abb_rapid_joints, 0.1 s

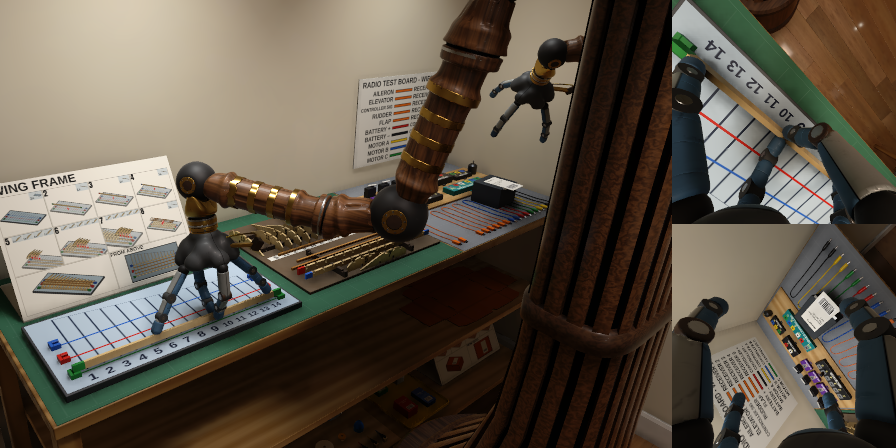R joints 105 81 -119 135 21 -70 -42, 486 -592 1092, 49 -41 -77, 11 90 -41, 195, tips 0 -110 179, 109 0 179, 0 109 179, -109 0 179. L joints 48 10 -15 87 -4 -106 -34, 459 545 804, -20 0 -98, -98 0 20, 1, tips 0 10 178, 133 0 167, 0 -10 178, -132 0 168. Torso joints 535. Base. Camera -478 1077 1483, 67 -62 -40, -66 -75 5
T_ROB_R: MoveAbsJ [105.4,81.2,-119.2,135.1,21.1,-70.3,-42.4], vmax, fine, tool0;
T_ROB_R: g_MoveTo 195.4;
T_ROB_R: Set_thumb [0.0,-109.6,178.9];
T_ROB_R: Set_index [109.4,0.0,179.0];
T_ROB_R: Set_middle [0.0,109.4,179.0];
T_ROB_R: Set_ring [-109.5,0.0,179.0];
T_ROB_L: MoveAbsJ [48.1,9.8,-15.3,86.7,-4.0,-105.6,-34.1], vmax, fine, tool0;
T_ROB_L: g_MoveTo 0.8;
T_ROB_L: Set_thumb [0.0,10.3,178.2];
T_ROB_L: Set_index [133.0,0.2,167.2];
T_ROB_L: Set_middle [-0.1,-10.1,177.6];
T_ROB_L: Set_ring [-132.1,0.0,168.5];
Set_torso [535.0];
Set_base [0.0,0.0,0.0];

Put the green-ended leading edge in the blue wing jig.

T_ROB_R: MoveAbsJ [105.5,81.3,-119.2,135.1,21.0,-70.2,-42.4], vmax, fine, tool0;
T_ROB_R: Set_ring [-109.4,0.0,179.0];
T_ROB_L: MoveAbsJ [47.5,10.5,-15.7,85.4,-4.4,-106.0,-33.7], vmax, fine, tool0;
T_ROB_L: g_MoveTo 0.0;
T_ROB_L: Set_thumb [0.0,-20.2,154.8];
T_ROB_L: Set_index [125.8,0.0,171.8];
T_ROB_L: Set_middle [0.0,31.0,141.4];
T_ROB_L: Set_ring [-125.6,0.1,172.5];
